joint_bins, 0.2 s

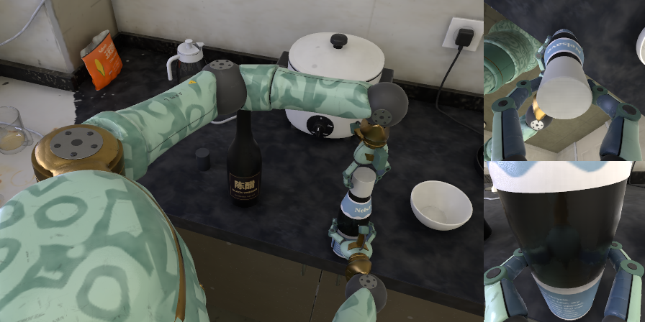R joints 31 -4 -37 58 97 -28 2, 472 142 83, 48 86 -17, 87 -48 1, 48, tips 0 -29 95, 0 31 97. L joints 85 34 -81 80 82 -92 -146, 470 138 206, 1 -1 -100, 98 -20 1, 32, tips 0 21 95, 0 -21 96. Torso joints 436. Camera 64 -225 763, 30 64 -71, 90 -43 -1

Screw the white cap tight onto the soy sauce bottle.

128 128 128 128 128 128 128 157 128 116 129 128 147 131 128 128 128 128 128 128 128 106 128 140 131 128 109 133 128
